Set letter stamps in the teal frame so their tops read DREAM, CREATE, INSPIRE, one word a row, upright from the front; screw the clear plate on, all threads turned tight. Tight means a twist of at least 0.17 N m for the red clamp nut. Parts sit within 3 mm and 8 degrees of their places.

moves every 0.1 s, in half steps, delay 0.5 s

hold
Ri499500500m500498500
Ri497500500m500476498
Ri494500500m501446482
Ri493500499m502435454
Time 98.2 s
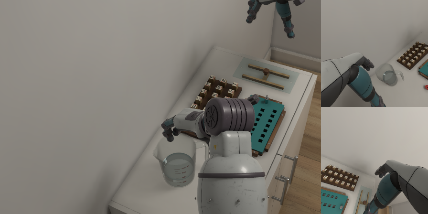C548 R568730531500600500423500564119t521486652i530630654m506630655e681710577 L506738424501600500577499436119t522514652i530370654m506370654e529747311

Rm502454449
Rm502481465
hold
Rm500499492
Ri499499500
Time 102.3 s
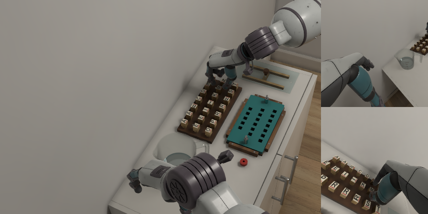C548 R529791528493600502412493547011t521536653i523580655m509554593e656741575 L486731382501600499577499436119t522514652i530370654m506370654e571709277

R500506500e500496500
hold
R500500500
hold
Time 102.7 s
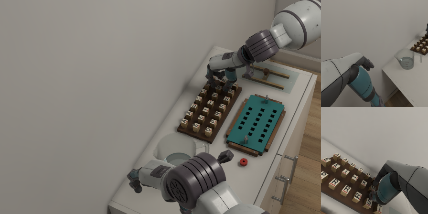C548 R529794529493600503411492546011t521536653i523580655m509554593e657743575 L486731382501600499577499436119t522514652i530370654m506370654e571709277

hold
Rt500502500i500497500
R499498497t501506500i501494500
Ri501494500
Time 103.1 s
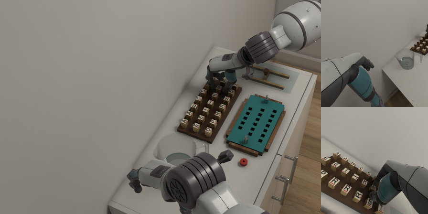C548 R529795529493600503412492546011t521536653i523580655m509554593e657743575 L486731382501600499577499436119t522514652i530370654m506370654e571709277

R498496499t500505500i501494500
R500488500t500501499i500497499
R500478500t501505498i501494498m500500498
R504458498t501509497i501492497m500499496
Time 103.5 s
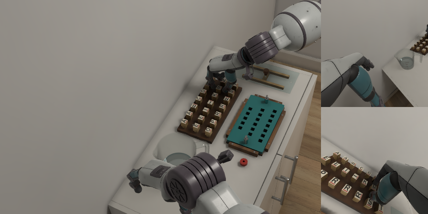C548 R529796529493600503412492546009t521537653i523579655m509554593e657743575 L486731382501600499577499436119t522514652i530370654m506370654e571709277

R510442492t501510497i501491497e503468502
R533446473500502500500m500500496e510468503
R557462452500504500500t501509498m500500496e516478505
R572482438m500500496e517488506
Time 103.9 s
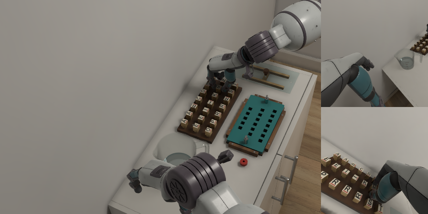C548 R529794529493600503411492546004t521539653i524575655m509554593e657743575 L486731382501600499577499436119t522514652i530370654m506370654e571709277

R576494436500504500500m500500496e516492505
R572504438e513498506
R564508445499502497500m500500496
R547524461
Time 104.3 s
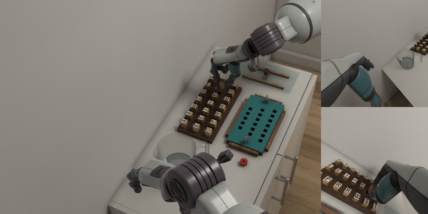C548 R534784525492600503412492547003t521541653i524574655m509554588e658737575 L486731382501600499577499436119t522514652i530370654m506370654e571709277

R525534478m500501497
R512534491
R504524498
R500514500m500501498
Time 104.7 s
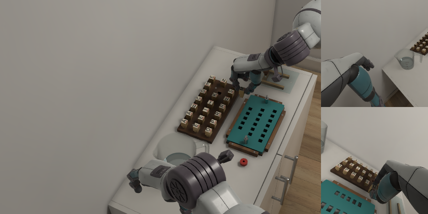C548 R549782511491600503413491549003t521541653i524574655m509554583e662736576 L486731382501600499577499436119t522514652i530370654m506370654e571709277

R500508500
hold
hold
hold
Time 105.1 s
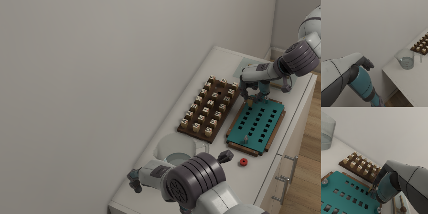C548 R554788507493600503413492549003t521541653i524574655m509555580e662739576 L486731382501600499577499436119t522514652i530370654m506370654e571710277

R500502500498502499500
R499506497497506501500
R499508497497506501500
R501508498e500500500
R500508500e502498501
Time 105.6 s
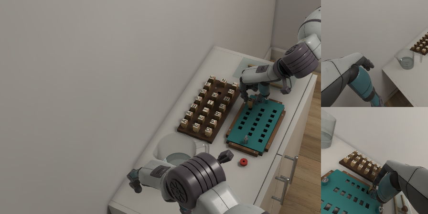C548 R554790507493600503413492549004t521541653i524574655m509556578e662741576 L486731382501600499577499436119t522514652i530370654m506370654e571710277

R500506500e502500501
R500508500
R500510500
R500512500
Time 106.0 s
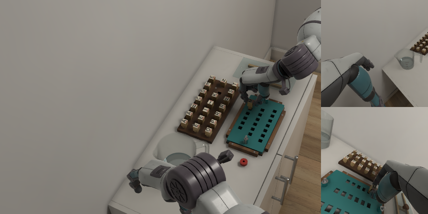C548 R554791507493600502415493552004t521541653i524574655m509556578e661742576 L486731382501600499577499436119t522514652i530370654m506370654e571710277

R500512500
R500512500
R500510500
R500506500
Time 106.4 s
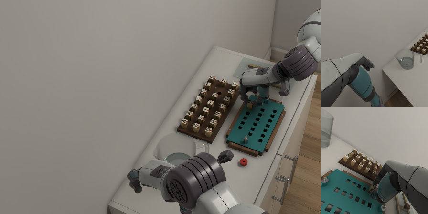C548 R554793507493600502415493552004t521541653i524574655m509556578e662742576 L486731382501600499577499436119t522514652i530370654m506370654e571709277

hold
hold
R500500500
hold
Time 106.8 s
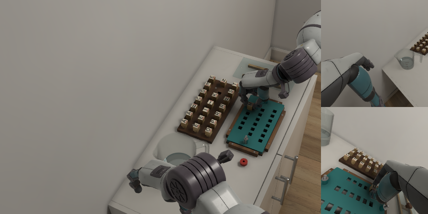C548 R554795507493600502415493552004t521541653i524574655m509556578e662743576 L486731382501600499577499436119t522514652i530370654m506370654e571709277

Rt501505499i500496499
Rt500501500i500499500
Rt500499500i500501500
hold
Rt500499500i500501500
Rt500499500i500501500
Rt500496500i499504500
Rt500497500i499503500
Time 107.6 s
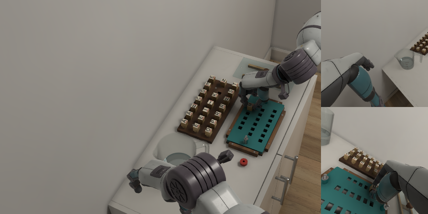C548 R554796507493600502415493552005t521540653i524575655m509556578e662744576 L486731382501600499577499436119t522514652i530370654m506370654e571709277

Ri500503500m500500502
Rm500499509
R500494500t501500500i500501500m500499506
R500484500m499499509
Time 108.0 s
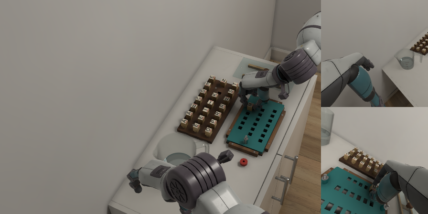C548 R554796507493600502415493552007t521538653i524576655m509556578e662744576 L486731382501600499577499436119t522514652i530370654m506370654e571709277

R489472498m499500507
R473460495m500500506e477474495
R446464493500498500500e458474489
R416480489e433486476
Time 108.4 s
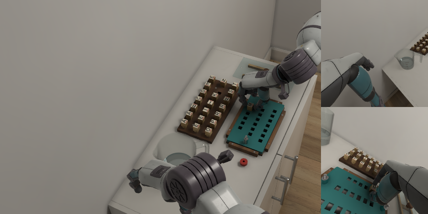C548 R554796507493600502415493552011t521536653i523580655m509555584e662744576 L486731382501600499577499436119t522514652i530370654m506370654e571709277

R396496486500496500500m500500501e421496469
R389500487502496501500e420498466
R391502488502496501500e421502461
R392500486502496501500e423500458
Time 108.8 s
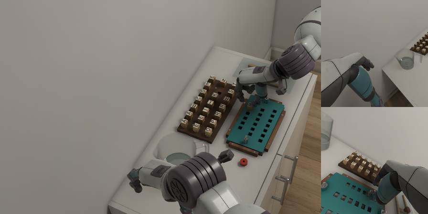C548 R550789506493600502415493552011t521536653i523580655m509554592e659741576 L486731382501600499577499436119t522514652i530370654m506370654e571709277

R396500486501496503500e428500457
R402502488e436502459
R419514491501498503500
R446530493
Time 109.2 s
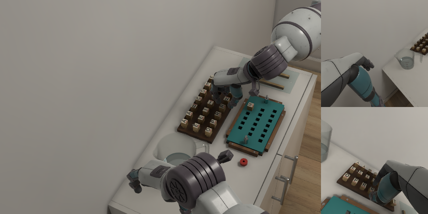C548 R528788504494600502413494549011t521536653i523580655m509554593e643739569 L486731382501600499577499436119t522514652i530370654m506370654e571709277

R472536497502498504500
R491530499
R499520502
R502512501
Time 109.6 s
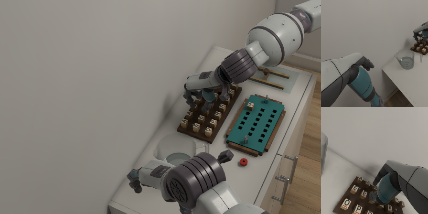C548 R507788501494600502412494547011t521536653i523580655m509554593e627738560 L486731382501600499577499436119t522514652i530370654m506370654e571709277

hold
hold
hold
R499502502498500499500
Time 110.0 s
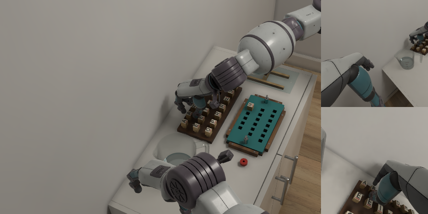C548 R501794500493600503412492546011t521536653i523580655m509554593e622742556 L486731382501600499577499436119t522514652i530370654m506370654e571710277

hold
hold
R500502500
hold
hold
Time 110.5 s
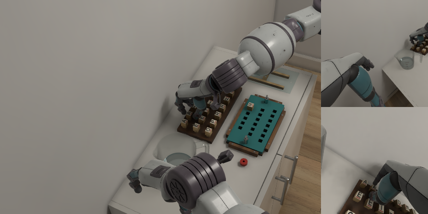C548 R501796500492600503412492546011t521536653i523580655m509554593e622743557 L486731382501600499577499436119t522514652i530370654m506370654e571710277

hold
R500498500t500503500i500496500
Rt500505500i501495500
R500498500i501494500
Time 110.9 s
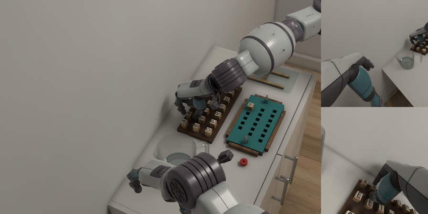C548 R501796500493600502412493546011t521536653i523580655m509554593e622744557 L486731382501600499577499436119t522514652i530370654m506370654e571710277

R500496500t500504500i501494500
R500486500t500501500i500498500e500486500
R503474499t500505498i500496498m500500499e500480500
R507454500t501508497i501493497m500499496e504472505
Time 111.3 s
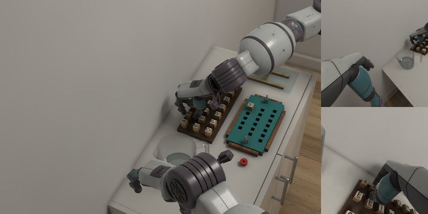C548 R501796500493600502412493546008t522537653i523578655m509554593e622744557 L486731382501600499577499436119t522514652i530370654m506370654e571710277

R519440500t501509497i501491497e509468508
R553448501500502500500m500500496e530472523
R588468502m500500496e553482536
R607488504m500500496e568494546
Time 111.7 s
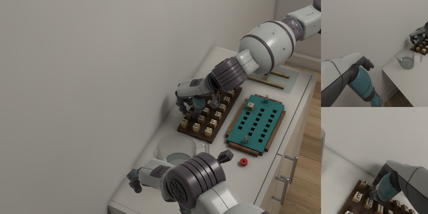C548 R501794500493600502412493546005t521539654i524575656m509554593e622743557 L486731382501600499577499436119t522514652i530370654m506370654e571709277

R609496505498502499500m500500496e570498542
R610504503e569500537 L500500500
R608502502499502497500m500500496e572498536
R606504503e565500528
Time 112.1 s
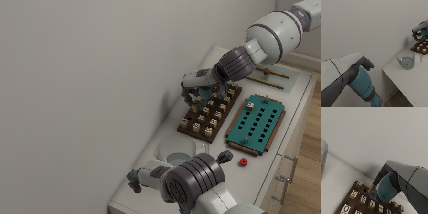C548 R509783500492600503412492547003t521540653i524574655m509554588e626736559 L486731382501600499577499436119t522514652i530370654m506370654e571709277

R595508501499502497500e560504524
R569522502m500501498
R544536501
R519536500
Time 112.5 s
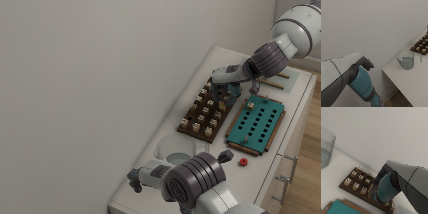C548 R532782501492600502413492548003t521540653i524574655m509554583e641736568 L486731382501600500577499436119t522514652i530370654m506370654e571709277

R504528500m500501499
R500516500
R500508500501500498500
hold
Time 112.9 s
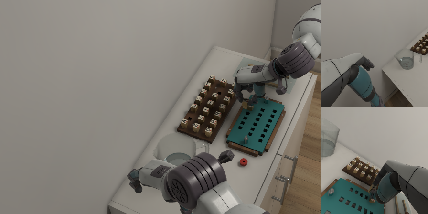C548 R550785502492600502413492549003t521540653i524574655m509554580e654737574 L487731382501600499577499436119t522514652i530370654m506370654e571709277

hold
hold
R500500500499502502500
R500504500501504503500
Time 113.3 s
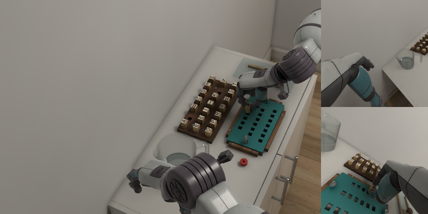C548 R551790502493600502413493549004t521540653i524574655m509556579e656741574 L486731382501600499577499436119t522514652i530370654m506370654e571709277

R500506500501504503500
R500506500
R500508500
R500508500
R500508500e500500500
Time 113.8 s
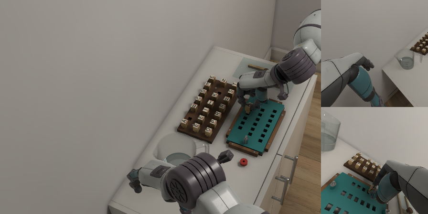C548 R551790502493600502414492550004t521540653i524574655m509556579e656741574 L486731382501600499577499436119t522514652i530370654m506370654e571709277

R500510500e500500500
R500510500e500504500
R500512500e502504501
R500512500
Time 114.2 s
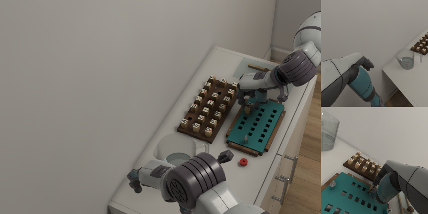C548 R551792501492600503414492551004t521540653i524574655m509556579e656742574 L486731382501600499577499436119t522514652i530370654m506370654e571709277

R500510500
R500506500
R500502500
hold
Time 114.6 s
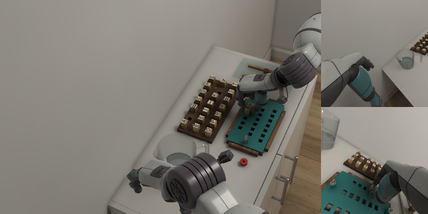C548 R551794501492600503414492551004t521540653i524574655m509556579e656743574 L486731382501600499577499436119t522514652i530370654m506370654e571709277

R500500500
hold
Rt501504499i501496499
Rt500501500i500499500
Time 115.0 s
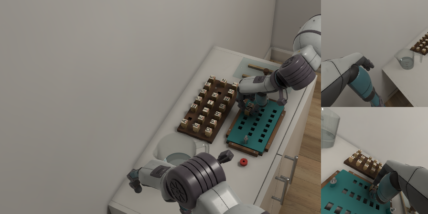C548 R551796502492600503414492551004t521540653i524574655m509556579e656744574 L486731382501600499577499436119t522514652i530370654m506370654e571709277

Rt500499500i500501500
hold
Rt500499500i500501500
Rt500499500i500501500
Rt500497500i499503500
Rt500498500
Ri499503500m500500502
Ri500502500m500499509
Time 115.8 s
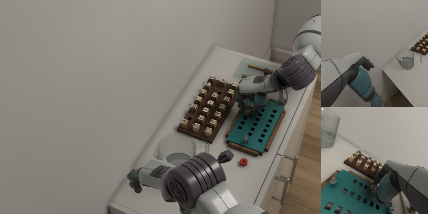C548 R551796502492600503414492551006t521539653i524575655m509556579e656744574 L486731382501600499577499436119t522514652i530370654m506370654e571709277

R500494500m500499506
R500486500m500497506
R496472507m500498505
R487460518
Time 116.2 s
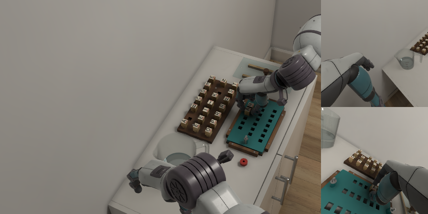C548 R551796502492600503414492551010t521536653i523578655m509556579e656744574 L486731382501600499577499436119t522514652i530370654m506370654e571709277

R473462540500498500500e511474504
R457478563m500501502e517482506
R444492581500496500500e519494507
R439500585e514500504
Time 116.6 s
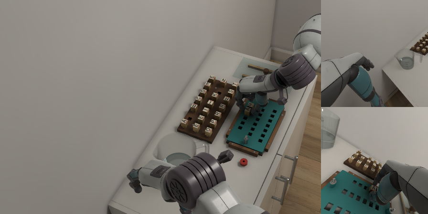C548 R551795502492600503414492551010t521536653i523580655m509554586e656743574 L486731382501600499577499436119t522514652i530370654m506370654e571709277

R440502588500498500500m499501502e510502503
R440500588500496500500e502500501
R443504583e502504501
R446504577e498504499
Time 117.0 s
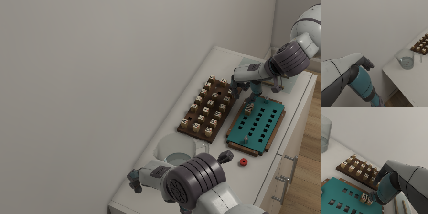C548 R546787510492600503414491550010t521536653i523580655m509553591e658739575 L486731382501600499577499436119t522514652i530370654m506370654e571709277

R457514563501498503500e497508498
R473534540
R486538520
R494532506
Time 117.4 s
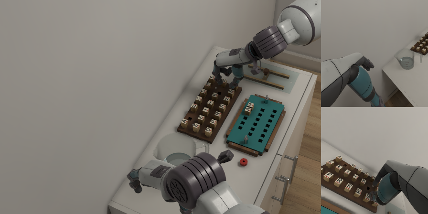C548 R533788528493600503413493548010t521536653i523580655m508554593e659739576 L486731382501600499577499436119t522514652i530370654m506370654e571709277

R500518500
R501510498500500500500
R500504500
hold
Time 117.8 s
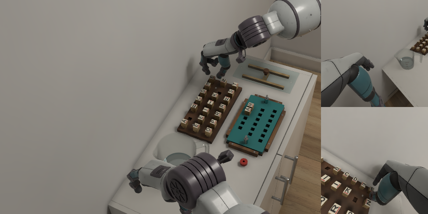C548 R524791542493600502412493547010t521536653i523580655m508554593e658740575 L486731382501600499577499436119t522514652i530370654m506370654e571709277

hold
hold
R500500500t500502500i500496500
R500502500t500504500i500495500
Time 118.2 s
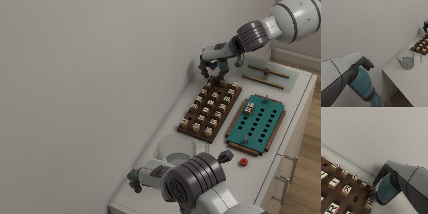C548 R523795542493600503412492547010t521536653i523580655m508554593e658743575 L486731382501600499577499436119t522514652i530370654m506370654e571709277

Ri500495500
R500498500t500503500i501494500
R500486500t500499500i500498499
R501472498t501503499i501496498m500500498
R504450493t501508498i501493498m501499496e501470503
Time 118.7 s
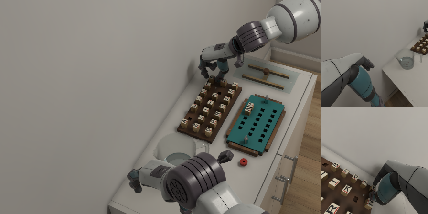C548 R523796542493600503412492547009t521537653i523579655m508554593e658743575 L486731382501600499577499436119t522514652i530370654m506370654e571709277

R511436481t501510498i501493498e499462502
R527448451i501493498m500500496e502470501
R544470419500502500500t501509498i501492498m500500496e500482500
R552488405m500500496e494492499
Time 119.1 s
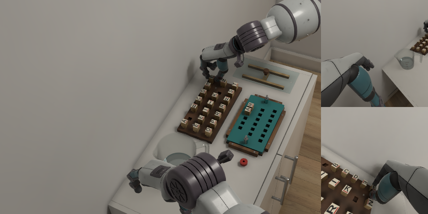C548 R523795542493600502412492547005t521539653i524574655m508554593e658743575 L486731382501600499577499436119t522514652i530370654m506370654e571709277

R554498402499502497500m500500496e489496496
R554502402499502497500e483496494
R554500402m500500496e474494489
R553506404499502497500e468498488
